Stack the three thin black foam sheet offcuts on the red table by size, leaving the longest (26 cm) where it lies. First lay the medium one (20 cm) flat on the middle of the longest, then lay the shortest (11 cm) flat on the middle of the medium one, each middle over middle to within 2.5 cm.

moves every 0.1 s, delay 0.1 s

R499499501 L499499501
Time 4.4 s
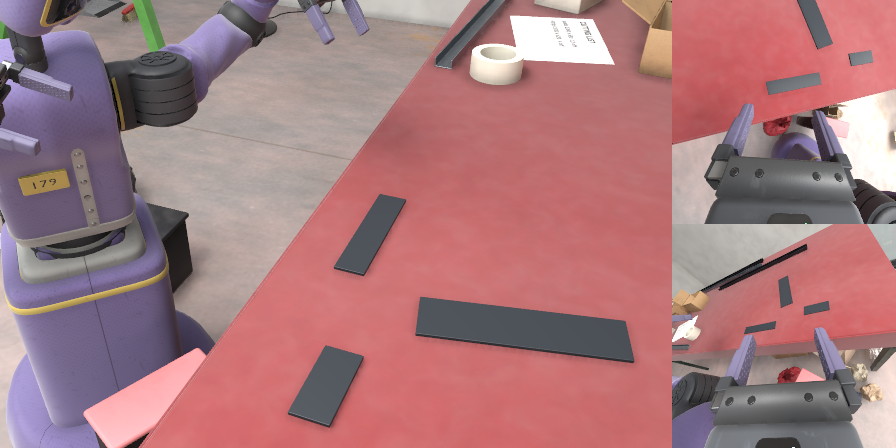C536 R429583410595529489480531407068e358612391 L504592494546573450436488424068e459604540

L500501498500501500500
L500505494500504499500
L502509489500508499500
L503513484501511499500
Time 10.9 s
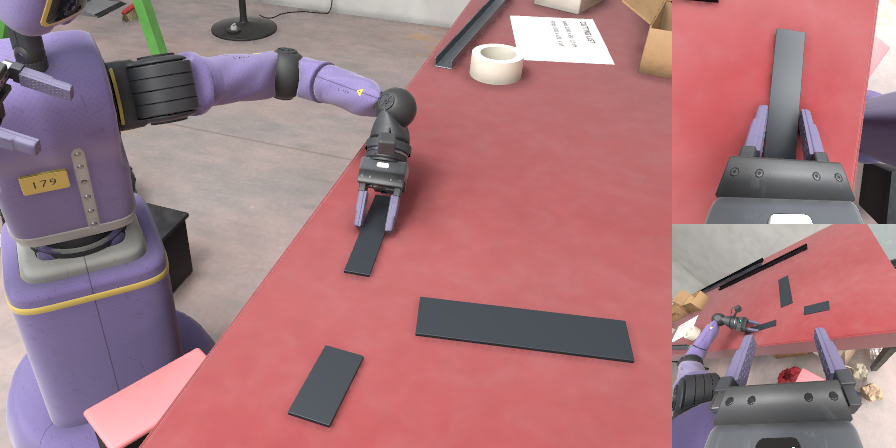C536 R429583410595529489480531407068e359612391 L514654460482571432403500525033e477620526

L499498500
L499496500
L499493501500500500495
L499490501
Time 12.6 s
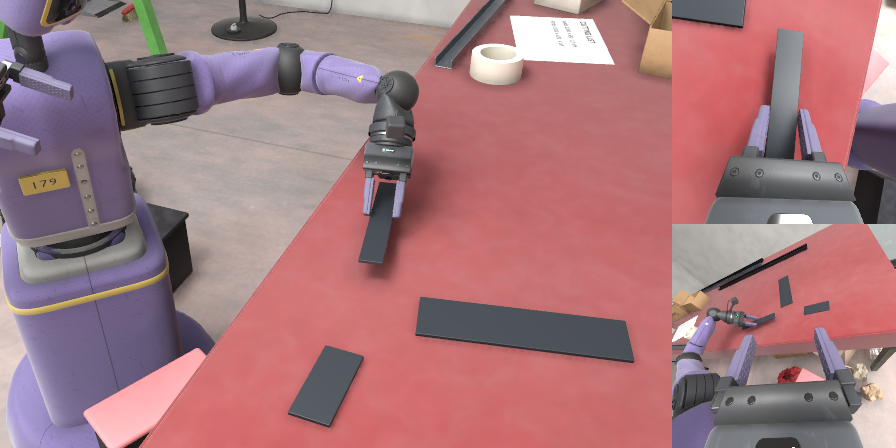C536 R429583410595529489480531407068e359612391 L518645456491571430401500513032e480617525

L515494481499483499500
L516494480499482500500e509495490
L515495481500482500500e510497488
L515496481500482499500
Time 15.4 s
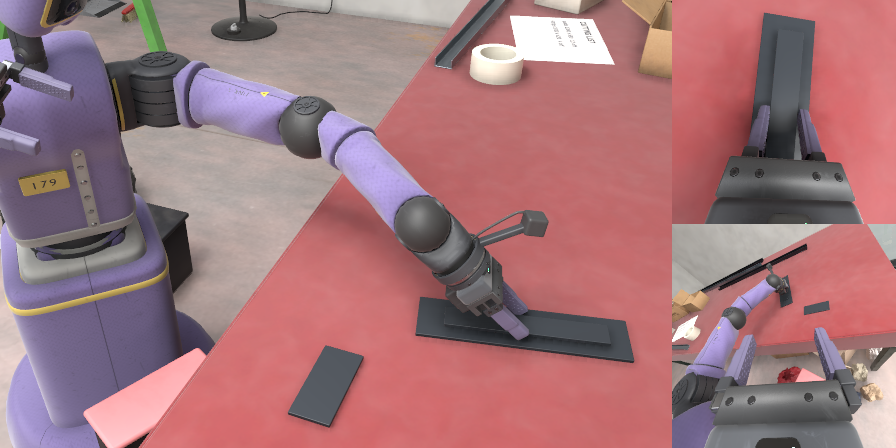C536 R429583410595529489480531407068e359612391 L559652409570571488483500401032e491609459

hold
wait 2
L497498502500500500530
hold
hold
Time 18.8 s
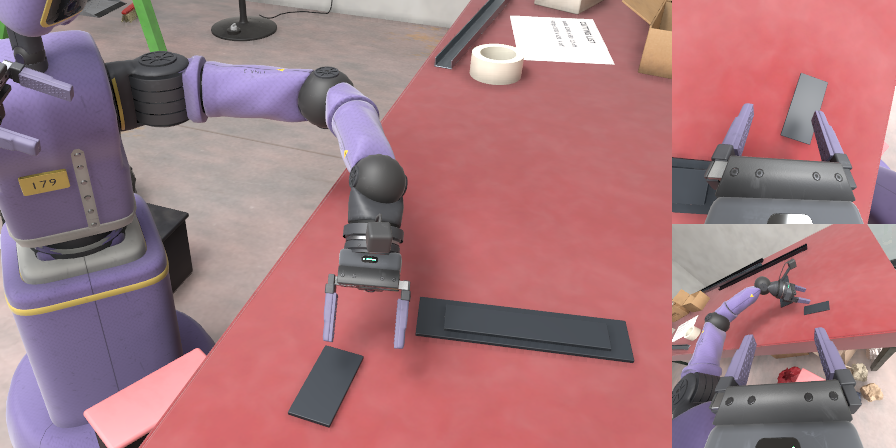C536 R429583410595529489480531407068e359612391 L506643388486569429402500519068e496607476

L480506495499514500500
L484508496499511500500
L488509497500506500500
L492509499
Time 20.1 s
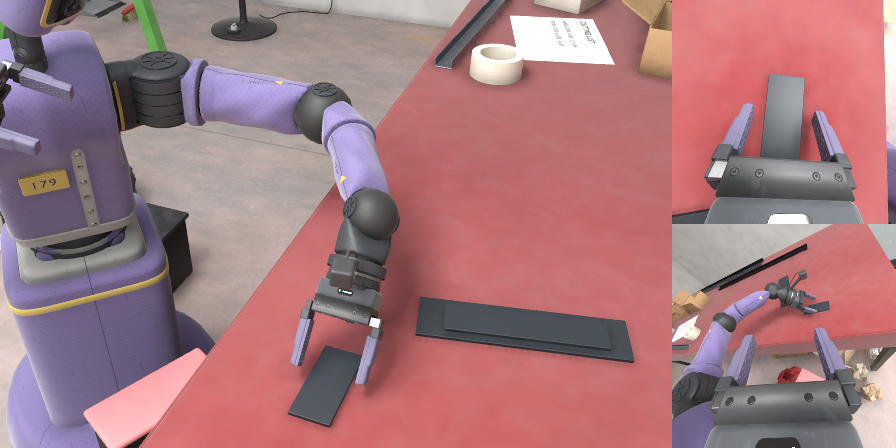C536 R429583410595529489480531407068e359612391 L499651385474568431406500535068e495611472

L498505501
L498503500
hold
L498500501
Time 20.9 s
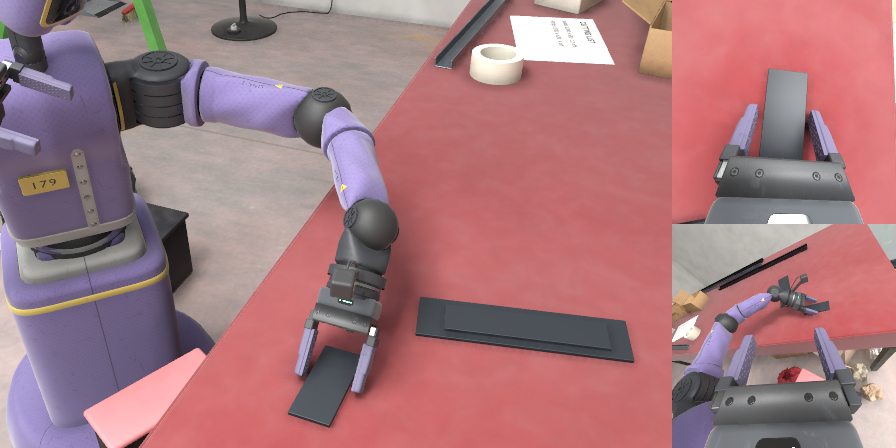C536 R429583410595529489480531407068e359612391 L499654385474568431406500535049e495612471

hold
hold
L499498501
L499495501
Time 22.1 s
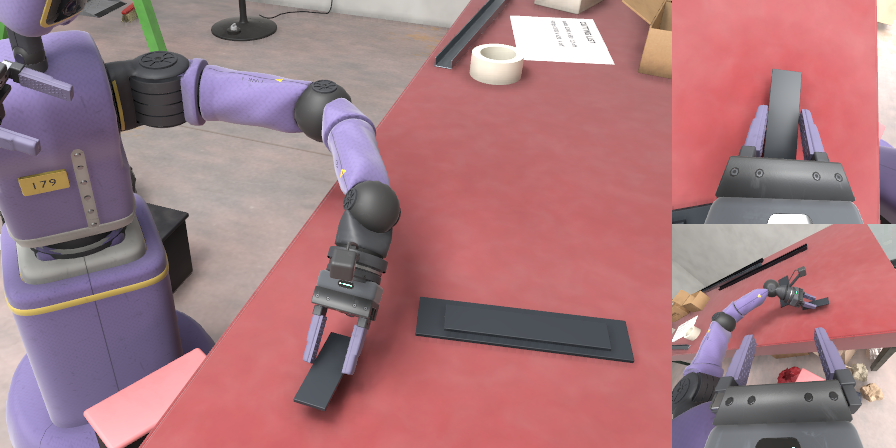C536 R429583410595529489480531407068e359612391 L499647385474568432406500535036e495610472

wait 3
L498499501
hold
L498499501
hold
hold
L502498502500497499500
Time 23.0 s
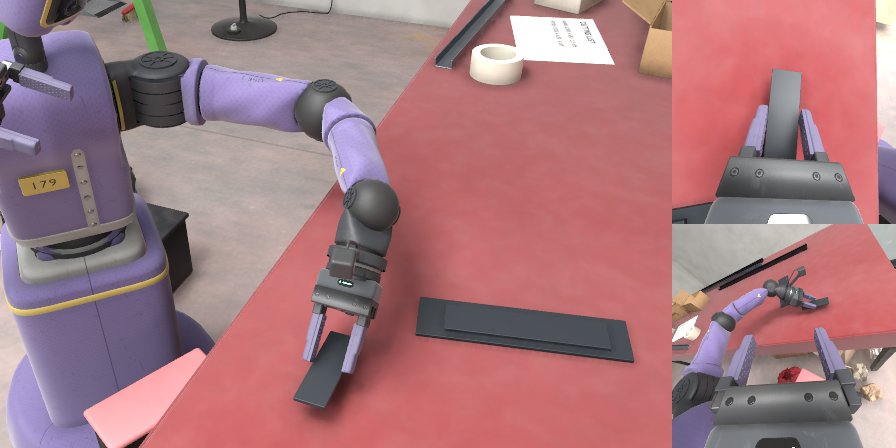C536 R429583410595529489480531407068e359612391 L499647385474568432406500535036e495610472

L506496504500494499500
L511494506500491500500
L515494506500488500500
L519494507500484500500
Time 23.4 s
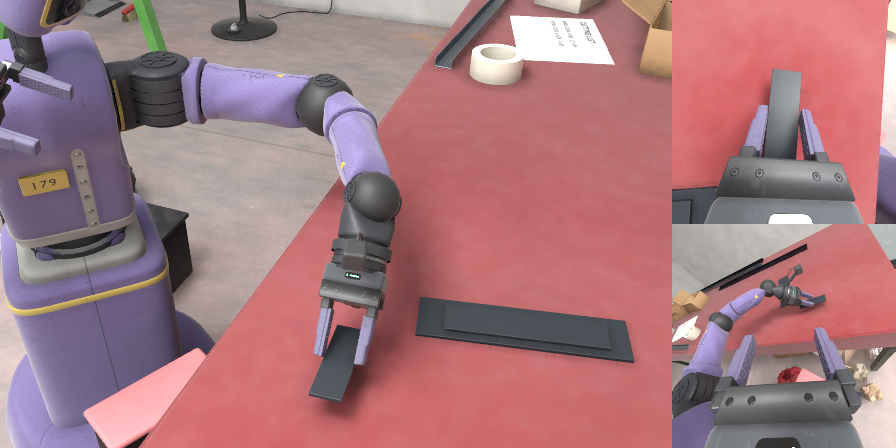C536 R429583410595529489480531407068e359612391 L504645387484568429403500522036e496608475

L522494508500482500500
L522495509500482499500
L521495509500481499500
L521494508500481500500
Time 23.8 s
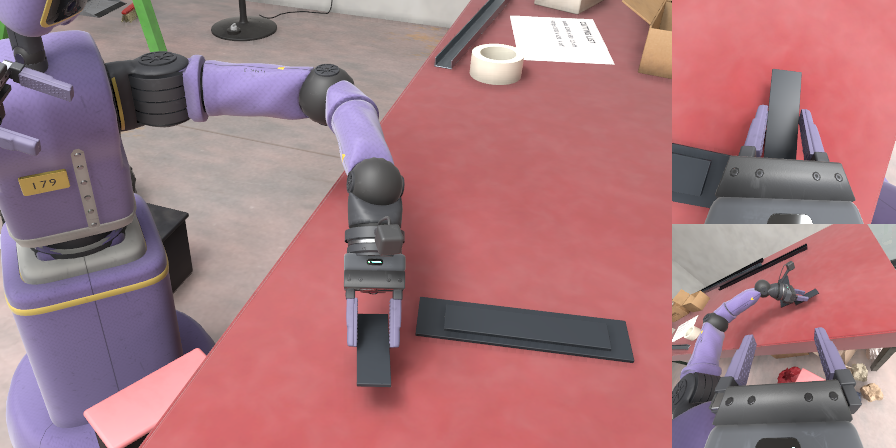C536 R429583410595529489480531407068e359612391 L514643391504568427400500494036e496607480

L521495508500482500500
L521496508500481499500
L521497509500481499500e500495497
L520497509500481500500
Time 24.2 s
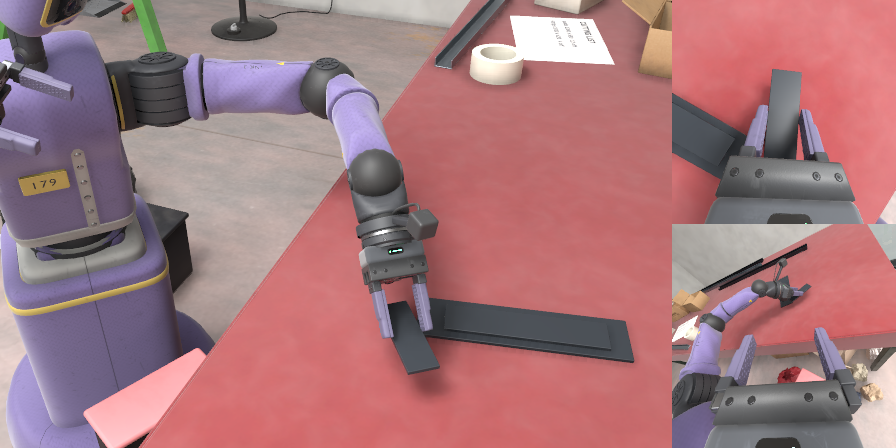C536 R429583410595529489480531407068e359612391 L524642395524568431406500467036e496605482

L520496509500481500500
L520497508500481499500
L520498508500481499500
L520498509500481500500
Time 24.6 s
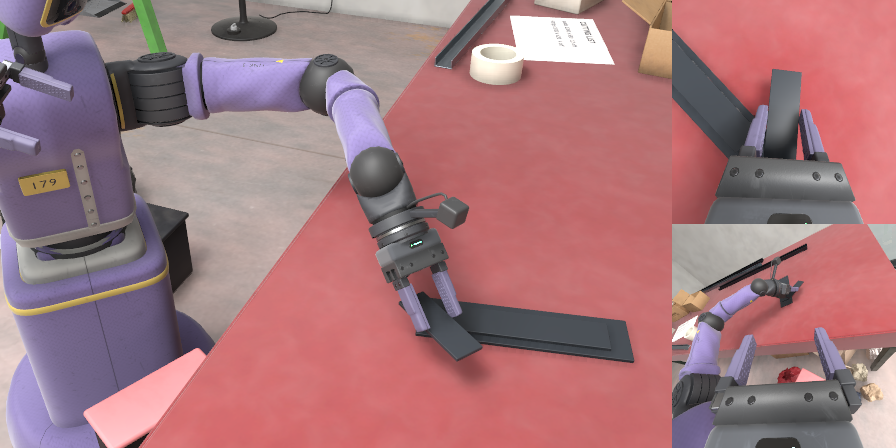C536 R429583410595529489480531407068e359612391 L534641398543568441419500441036e496604480

L520498509500482500500
L520498509500482500500
L520498509500481499500
L521499509500481499500
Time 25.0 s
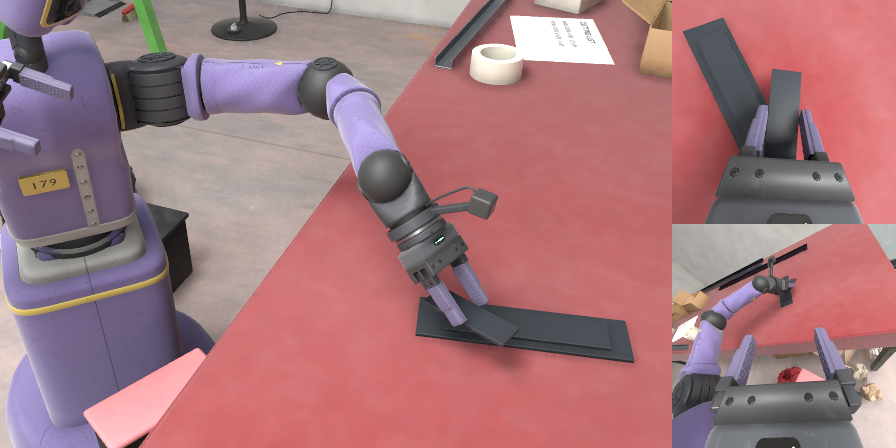C536 R429583410595529489480531407068e359612391 L543641402558568455439500421036e496604477

L521500509500481500500
L521501509500482500500
L520502510500482499500
L519505509500482499500
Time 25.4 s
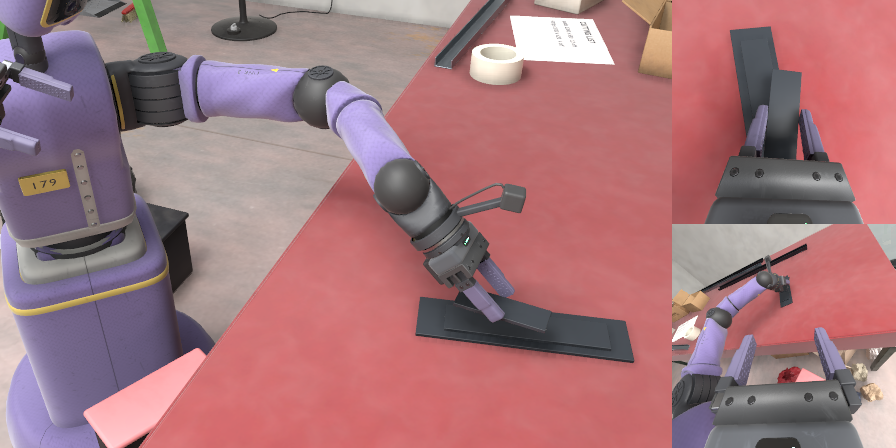C536 R429583410595529489480531407068e359612391 L554642406568568473464500407036e494605469

L516507508500484500500
L511510507500488500500
L506513505500492500500
L502514503500496500500
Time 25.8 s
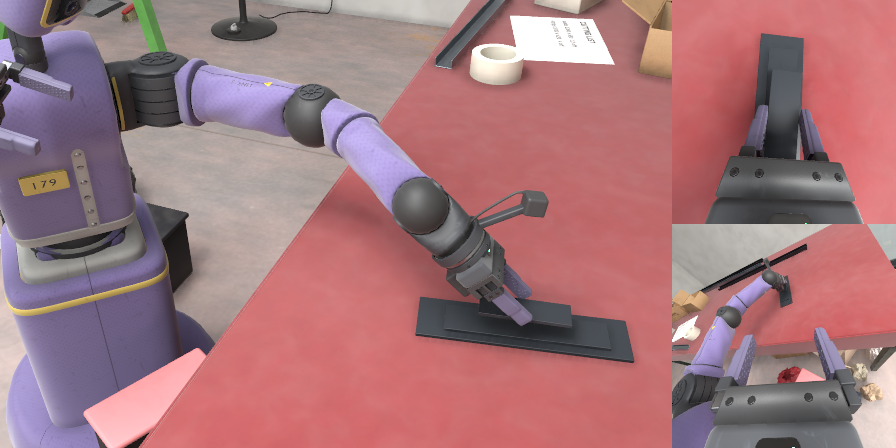C536 R429583410595529489480531407068e359612391 L560647409572568487482499402036e491608460

L498512502
L497507502
L497503502
hold
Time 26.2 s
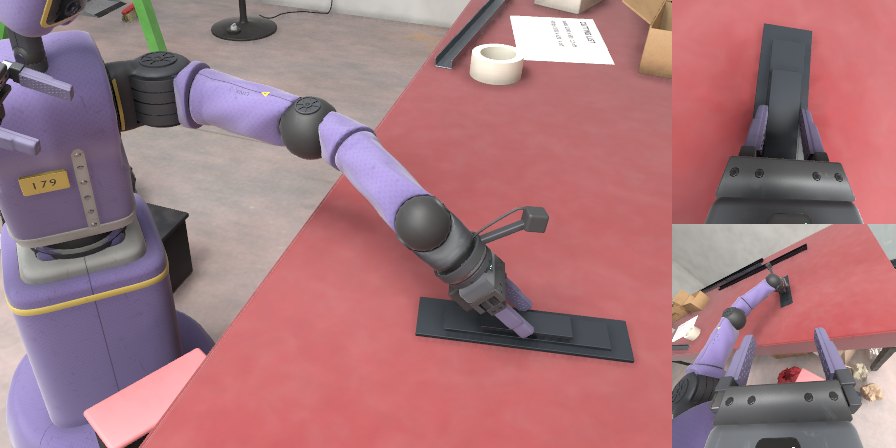C536 R429583410595529489480531407068e359612391 L560651409572568487483500401036e491610459

hold
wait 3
L496498502
hold
hold
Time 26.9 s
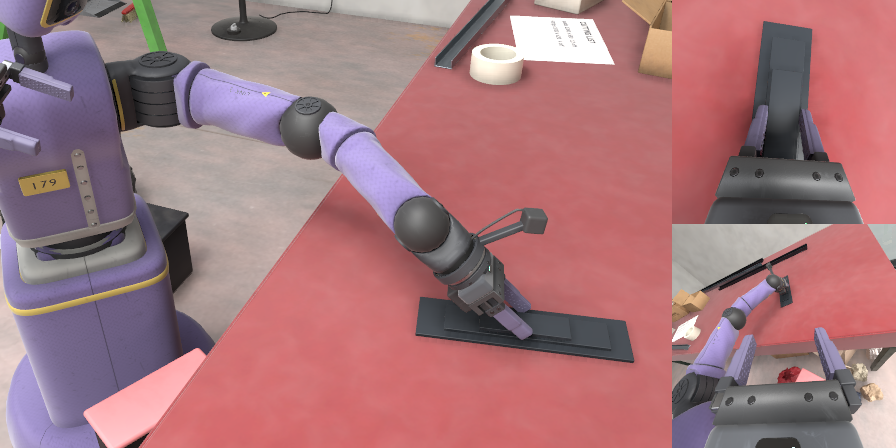C536 R429583410595529489480531407068e359612391 L560651409572568487483500401036e491610459

hold
L498498502500500500531
hold
hold
L497499502
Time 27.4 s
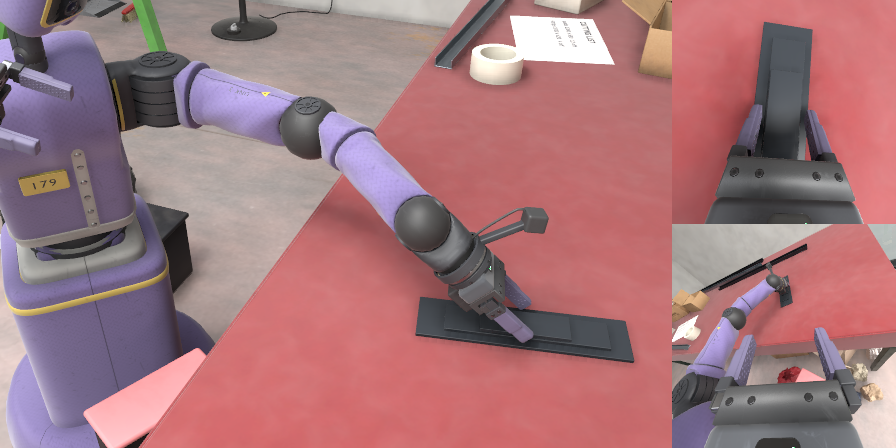C536 R429583410595529489480531407068e359612391 L560651409572568487483500401063e491610459

hold
hold
L497494502
L496488503
L494480504
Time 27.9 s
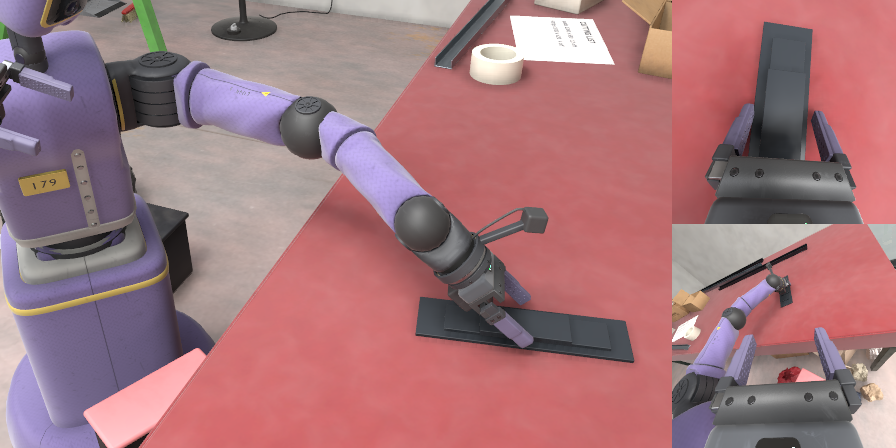C536 R429583410595529489480531407068e359612391 L560650409572568487483500401067e491608460

L491471506
L486464509e505481515
L480460513e506479519
L476461517
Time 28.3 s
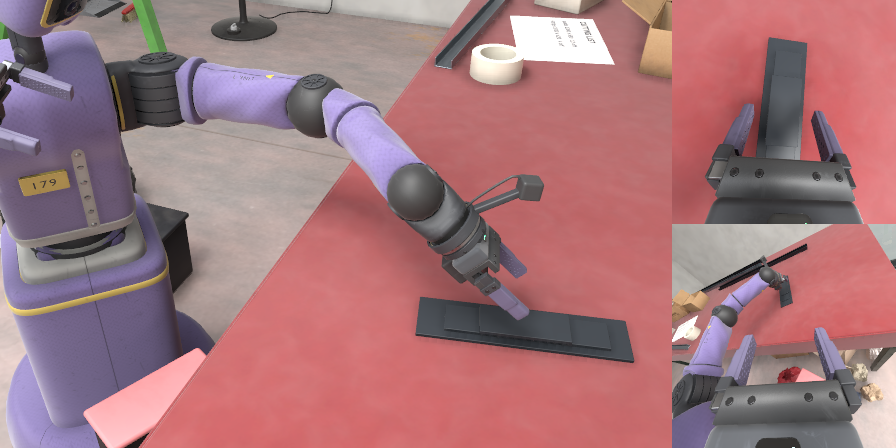C536 R429583410595529489480531407068e359612391 L556637412572568487483499401067e494600469

L474465518501499500500
L475471516
L478477514
L483483511500500500500
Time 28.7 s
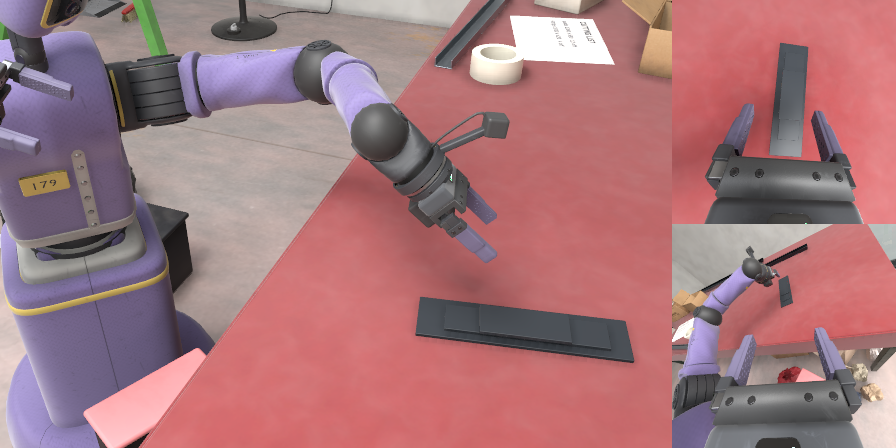C536 R429583410595529489480531407068e359612391 L545622418572568488483500401067e495597479

L488488508
L492493505
hold
hold
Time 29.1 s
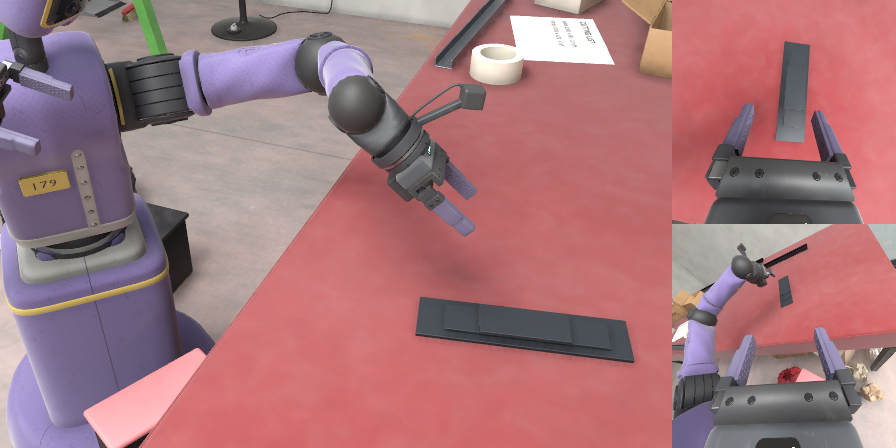C536 R429583410595529489480531407068e359612391 L541618421572568488483500401067e495596481

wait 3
L499499500
hold
L499499500
hold
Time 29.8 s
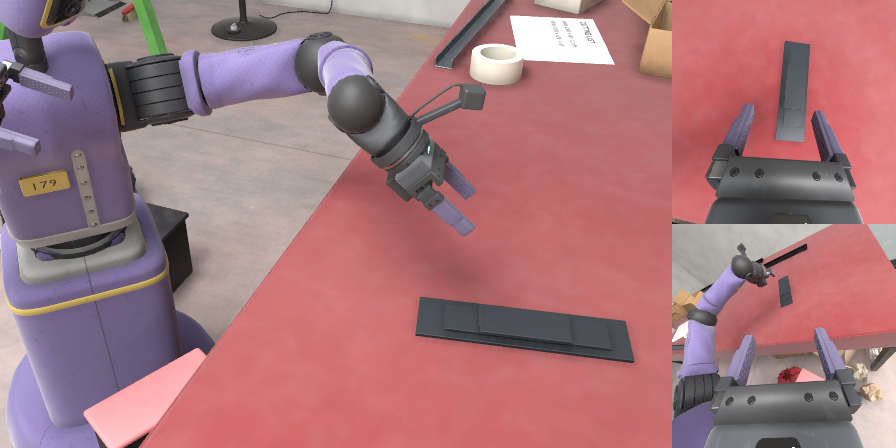C536 R429583410595529489480531407068e359612391 L541618421572568488483500401067e495596481

hold
hold
hold
hold
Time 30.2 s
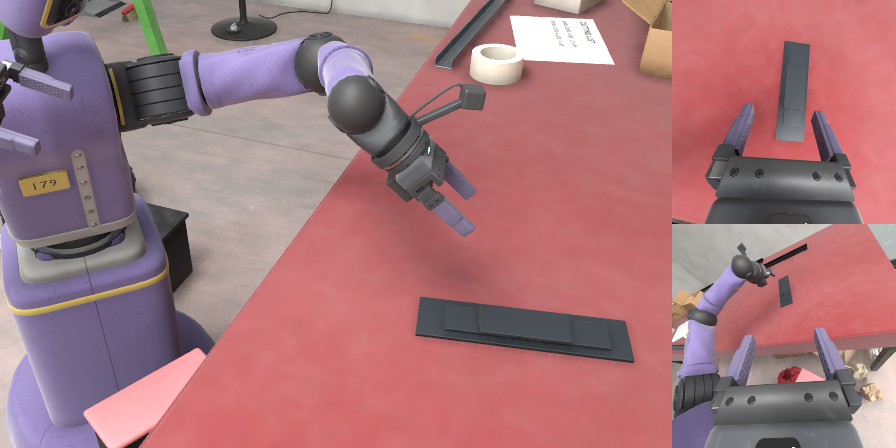C536 R429583410595529489480531407068e359612391 L541618421572568488483500401067e495596481

hold
hold
hold
hold
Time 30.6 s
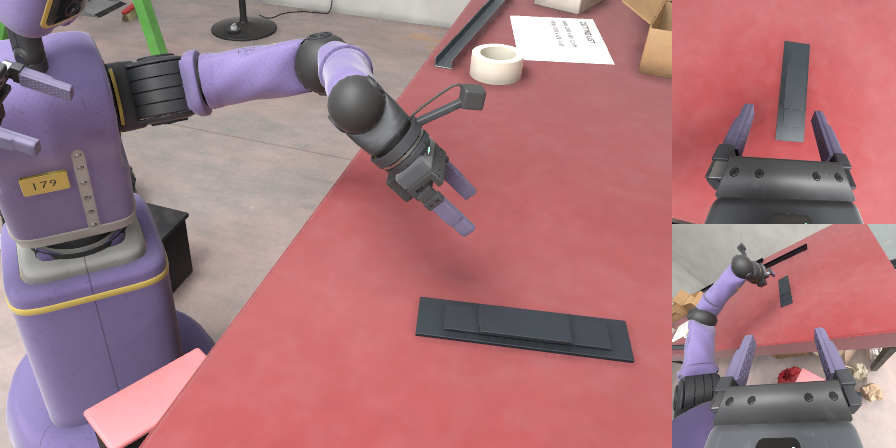C536 R429583410595529489480531407068e359612391 L541618421572568488483500401067e495596481

done
